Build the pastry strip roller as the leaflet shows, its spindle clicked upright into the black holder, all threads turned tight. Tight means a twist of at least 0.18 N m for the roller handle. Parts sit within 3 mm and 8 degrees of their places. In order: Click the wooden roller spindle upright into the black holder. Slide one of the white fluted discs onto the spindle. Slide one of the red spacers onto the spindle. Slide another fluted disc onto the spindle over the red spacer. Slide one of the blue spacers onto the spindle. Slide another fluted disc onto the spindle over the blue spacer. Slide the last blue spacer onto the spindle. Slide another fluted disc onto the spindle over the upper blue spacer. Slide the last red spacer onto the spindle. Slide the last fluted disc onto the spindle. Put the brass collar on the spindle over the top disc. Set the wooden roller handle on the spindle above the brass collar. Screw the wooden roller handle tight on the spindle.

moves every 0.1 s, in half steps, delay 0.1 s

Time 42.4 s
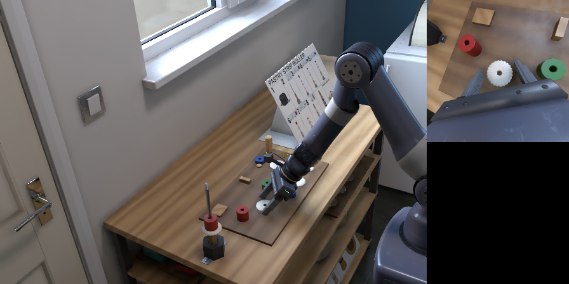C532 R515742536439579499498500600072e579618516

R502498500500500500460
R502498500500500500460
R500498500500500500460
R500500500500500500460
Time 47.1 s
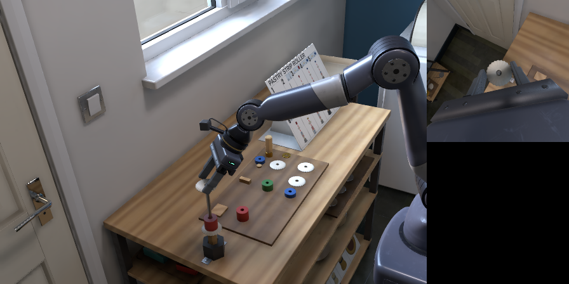C532 R475685490441580489482500598056e587605485

R502564500
R502570500
R504570501
R504564501
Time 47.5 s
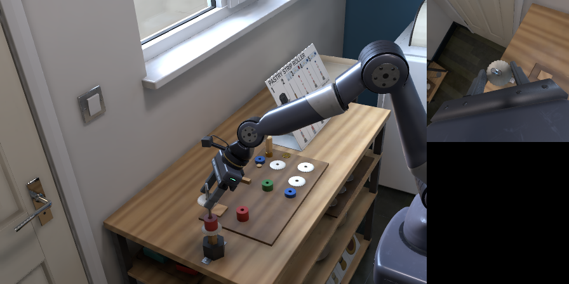C532 R475698490441580489482500598056e582607486

R502554500
R502532500
R504518501500500500516
hold
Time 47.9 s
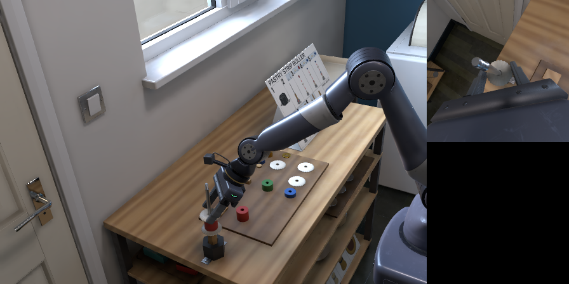C532 R475710490441580489482500598056e576611487

R502500500
hold
hold
hold
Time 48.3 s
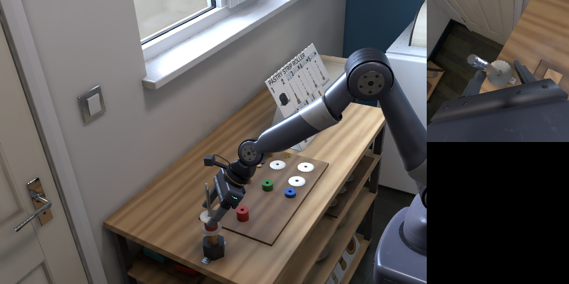C532 R475711490441580489482500598072e576611487

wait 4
R514490502
R529480507500502500500
R543472527500510500500
R551474550500518498500
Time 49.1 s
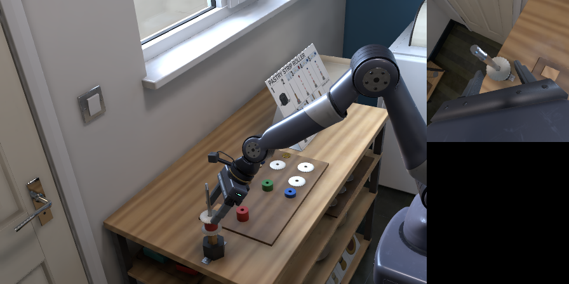C532 R479708492440580490483500599072e579609487

R549484568500526498500
R539496580499534498480
R532502586499536498500
R528504585500536498500
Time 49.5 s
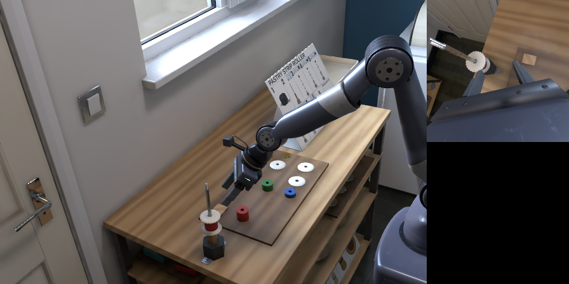C532 R488706507441581502505501600062e587605489

R528508585500536498500
R528510585500536498500
R528510584500536498500
R528512585500538498500
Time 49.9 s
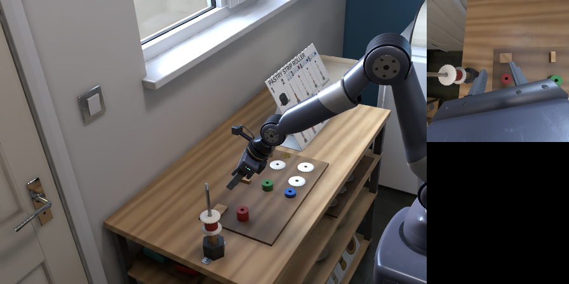C532 R494708526445582518532500595052e588606493

R528514584500536498500
R531516582500536500500
R532518585500536500500
R533518583500536500500
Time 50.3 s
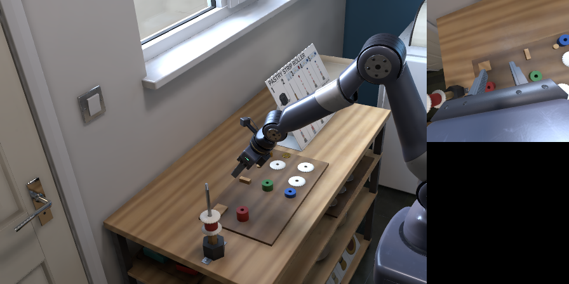C532 R500711545453582532556500583052e586607498

R533520583502536500500
R533520583502538500500
R533520581502536500500
R535520581502536500500
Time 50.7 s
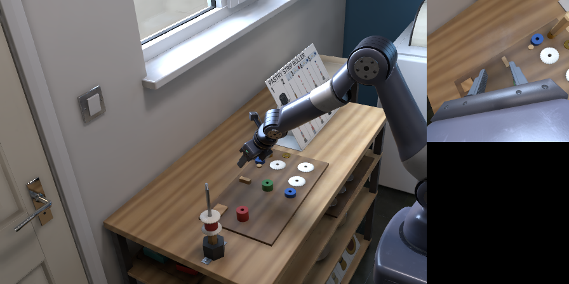C532 R506716563463582544577500564052e583611504

R535524581501536502500
R533524581501536502500
R535526583500538500500
R533528581500536500500
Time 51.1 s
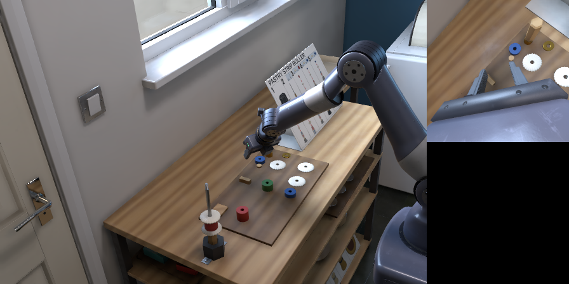C532 R514722581476581553591500541052e580616512

R529534573502530500500
R522536559502524500500
R512530536502514500500
R506524518
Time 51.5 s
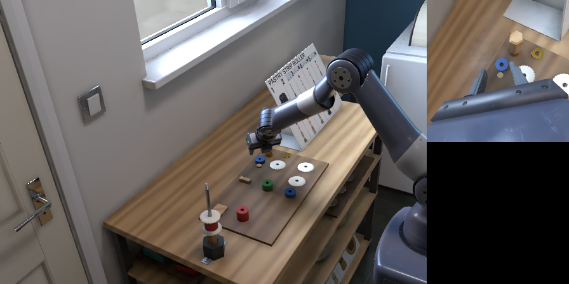C532 R519729596488581557598500521052e575624521

R503510505
R502502500500500500500
hold
hold
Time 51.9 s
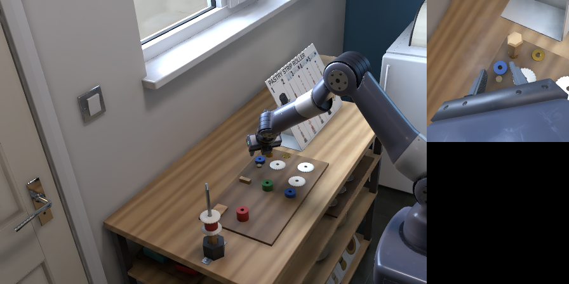C532 R519732598488581558598500520052e574627524

hold
hold
hold
R501498496
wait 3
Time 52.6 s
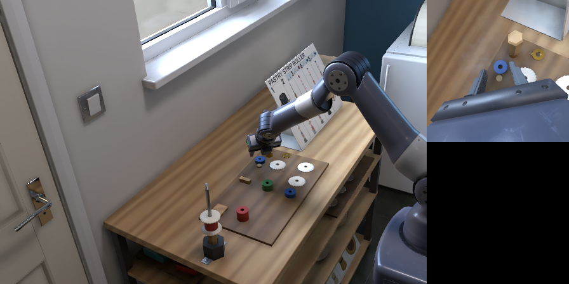C532 R519732597488581558598500520052e574627523

R503508505
R501522511
R502534517
R502538517
